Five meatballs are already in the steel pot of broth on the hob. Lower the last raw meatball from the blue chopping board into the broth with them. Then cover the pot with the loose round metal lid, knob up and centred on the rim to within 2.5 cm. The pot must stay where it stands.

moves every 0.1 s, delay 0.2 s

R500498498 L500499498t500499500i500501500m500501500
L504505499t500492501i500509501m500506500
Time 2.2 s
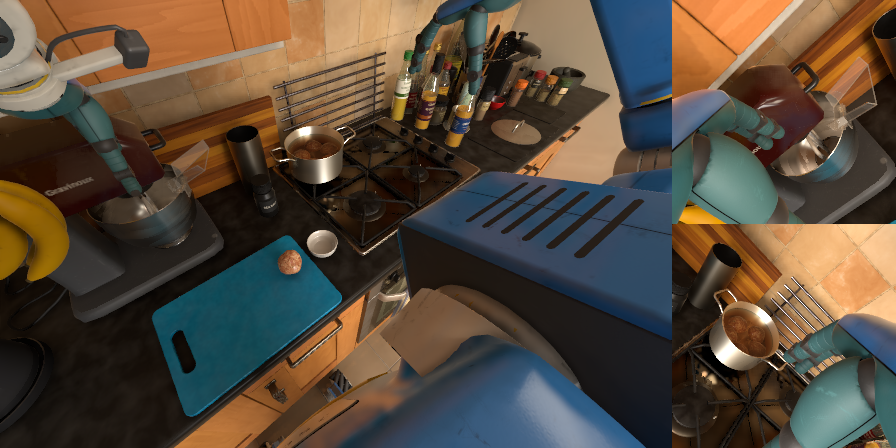C549 R541544368500600500434500575096t515488623i521606624m504606625e603551312 L422553320500600500566500425096t515512623i521394624m504394625e382519240

L509514501t500489503i500507502m500504501
L517526504t500492501i500506501m500505500
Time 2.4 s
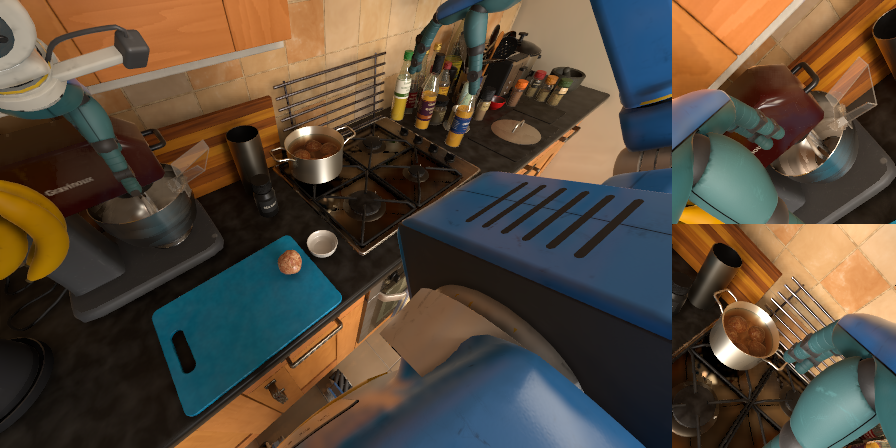C549 R541544368500600500434500575096t515488623i521606624m504606625e603551312 L422553320500600500566500425096t515511623i521396625m504394625e382519240

L523536507i500504500m500504500
L527544508t500499499i500503499
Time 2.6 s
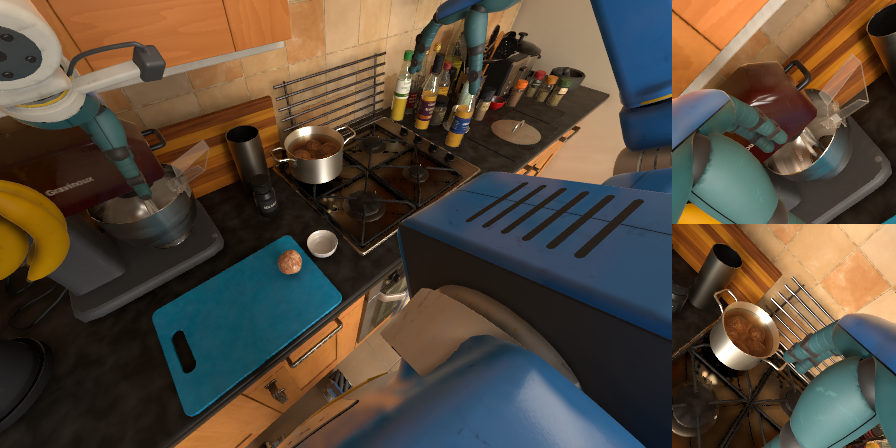C549 R541543368500600500434500575096t515488623i521606624m504606625e603551312 L425557321500600500566500425089t515504625i521401626m504398626e383520242

L529547508m500505500
L530547508t500488501i500507501m500505500e515521525
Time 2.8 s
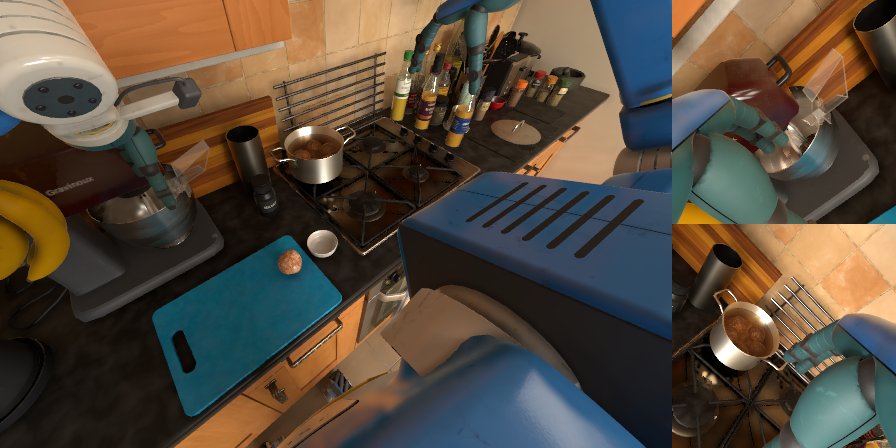C549 R541543368500600500434500575096t515488623i521606624m504606625e603551312 L430566323500600500566500425083t515501625i521405626m504401625e384523246

L530547508t500499500i500501500m500500499e519521526
L529547508t500502500i500498500m500501500
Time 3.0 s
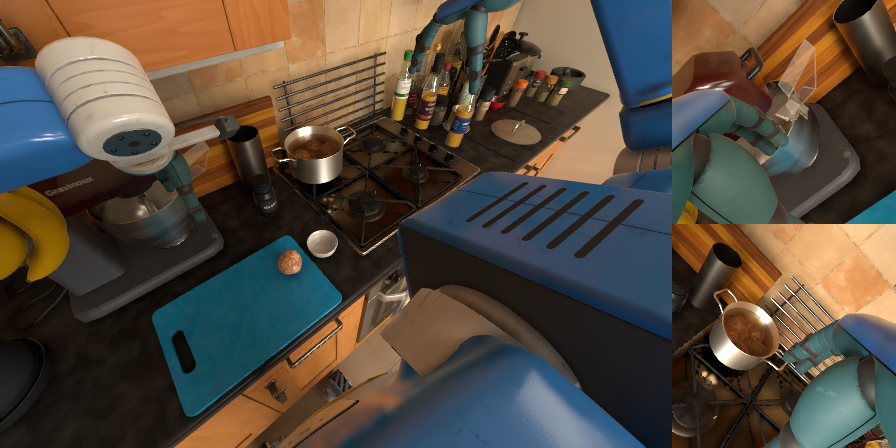C549 R541544368500600500434500575096t515488623i521606624m504606625e603551312 L436576325500600499566500425082t515501625i521405625m504403625e387528251

L529547507
L529547508m500501500
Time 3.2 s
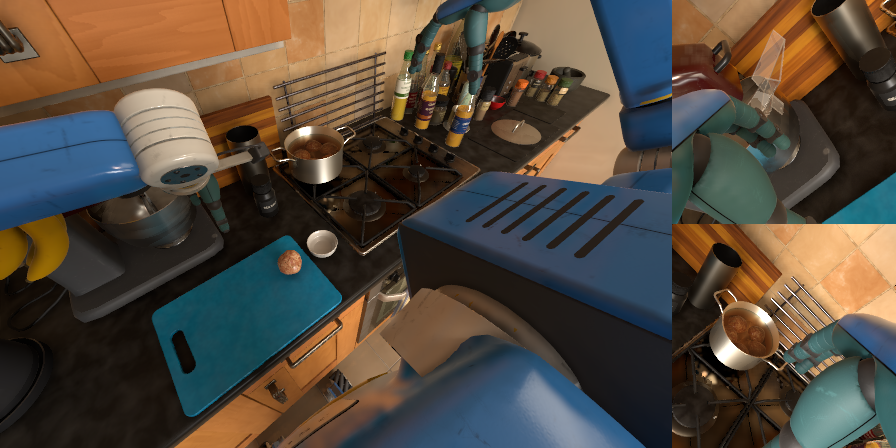C549 R541543368500600500434500575096t515488623i521606624m504606625e602551312 L442586327500600499566500425075t515497625i521408626m504404625e390532256

L529547508
L530547508501501500500e527526520
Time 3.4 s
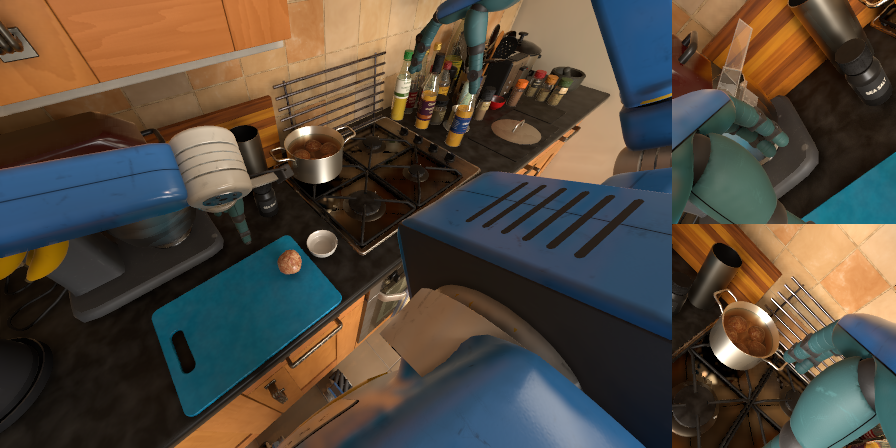C549 R541543368500600500434500575096t515488623i521606624m504606625e602551312 L448595329500600499566500425081t515501625i521405625m504405625e394537261

L529545508e527525517
L526541507e527523515
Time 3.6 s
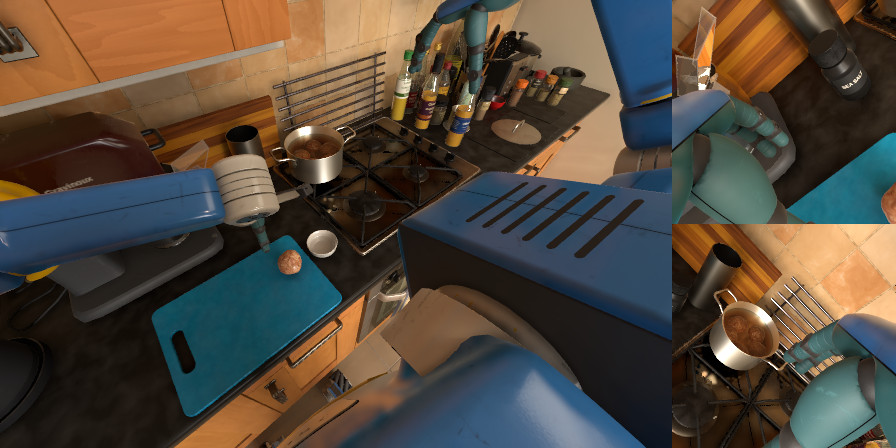C549 R541543368500600500434500575096t515488623i521606624m504606625e602551312 L454606331500600499566499425081t515501625i521405625m504405625e399543265

L522535505
L516527503
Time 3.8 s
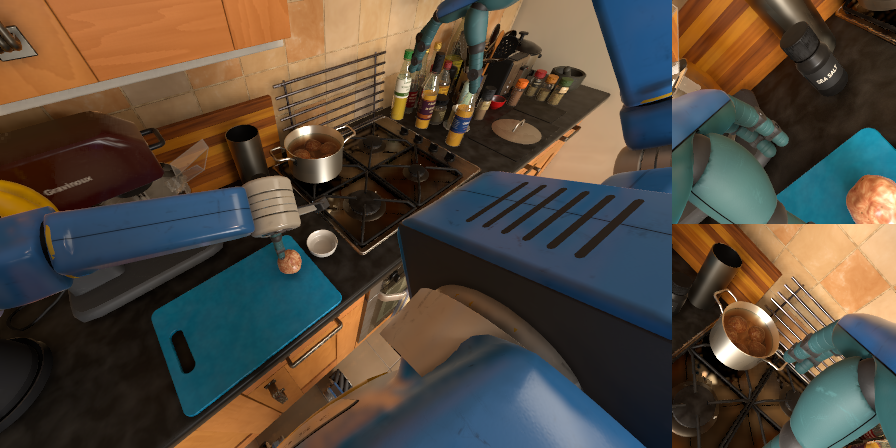C549 R540543368500600500434500575096t515488623i521606624m504606625e602552312 L460615333500600500566500425082t515501625i521404625m504405625e405549269

L511518502
L506509501
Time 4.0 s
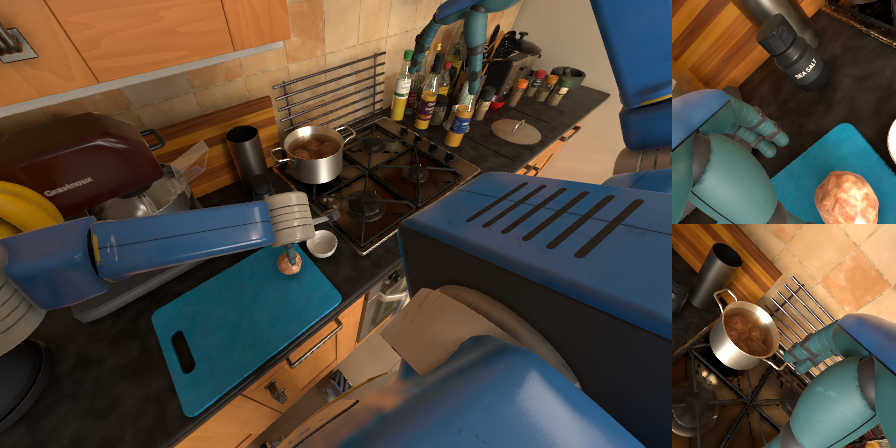C549 R540544368500600500434500575096t515488623i521606624m504606625e602551312 L464622334500600500566500425082t515501625i521404625m504405625e410553271

L503503499
hold
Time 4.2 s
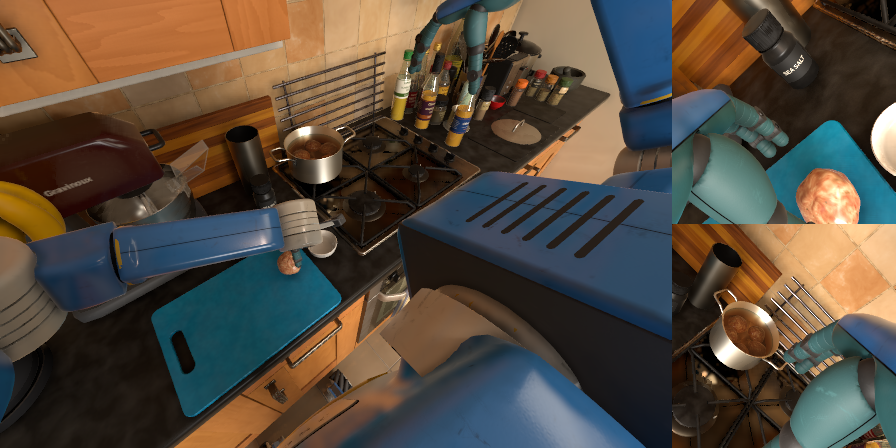C549 R540544368500600500434500575096t515488623i521606624m504606625e602551312 L466626335500600500566500425082t515501625i521404625m504405625e413556272

hold
hold
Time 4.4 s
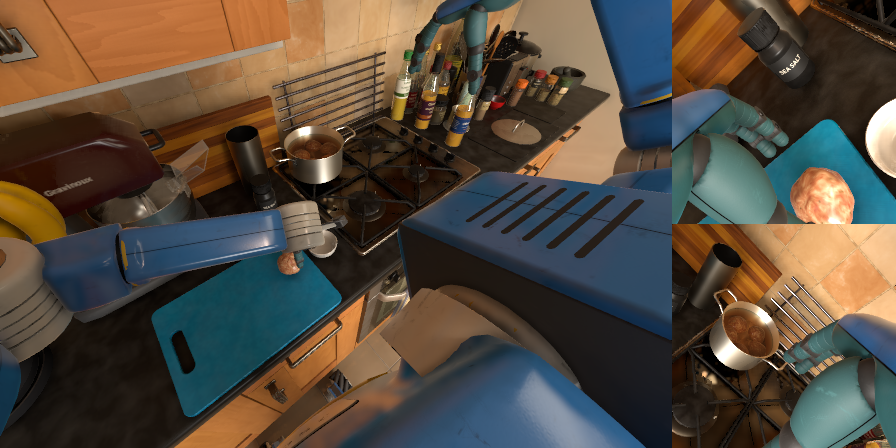C549 R540543368500600500434500575096t515488623i521606624m504606625e602551312 L466626335500600500566500424082t515501625i521404625m504405625e413557273

hold
L499498498
L499497497
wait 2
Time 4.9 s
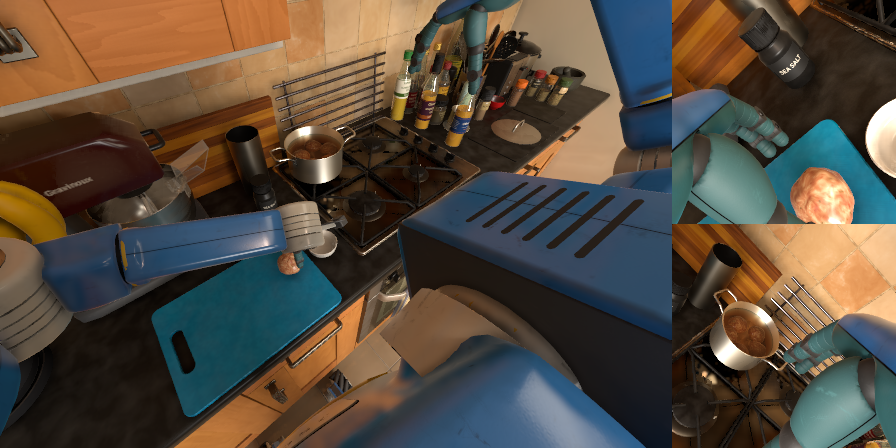C549 R540543368500600500434500575096t515488623i521606624m504606625e602551312 L466626335500600500566500424082t515501625i521404625m504405625e413557272

hold
L500508499
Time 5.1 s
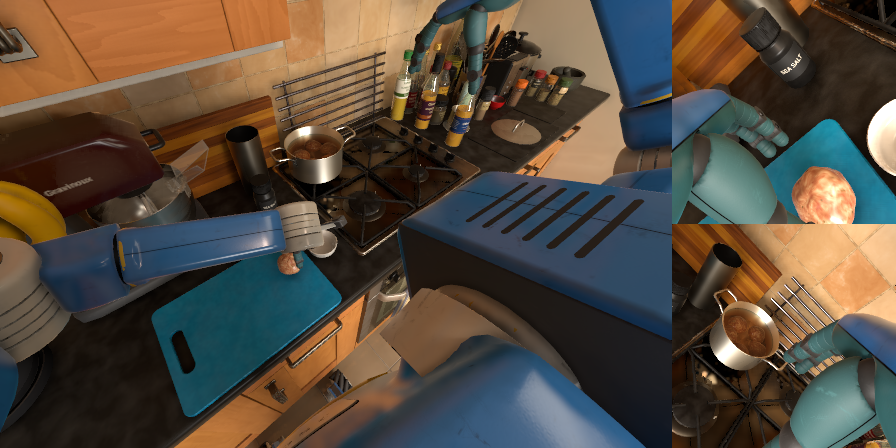C549 R540543368500600500434500575096t515488623i521606624m504606625e602551312 L466626335500600500566500424082t515501625i521404625m504405625e413556272

L500519499
L499527498
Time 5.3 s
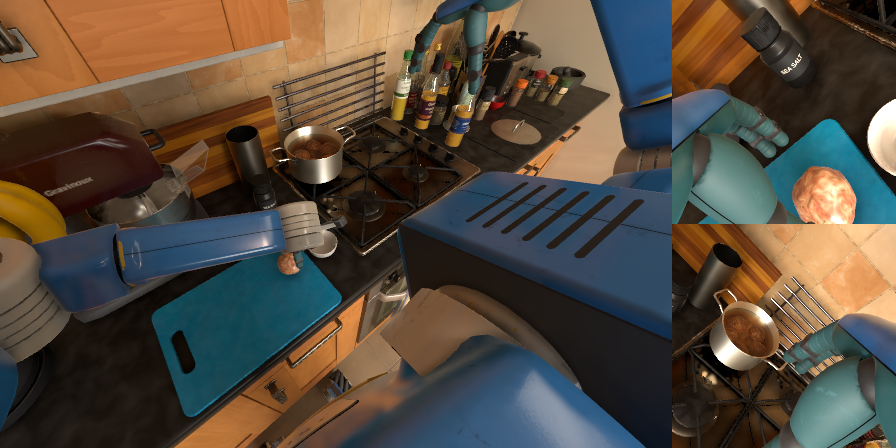C549 R540543368500600500434500575096t515488623i521606624m504606625e602551312 L466626335500600500566500424082t515501625i521404625m504405625e413556272

L499527498t500496499i500506500m500506500
L499522498t500490499i500512500m500512500e506511500
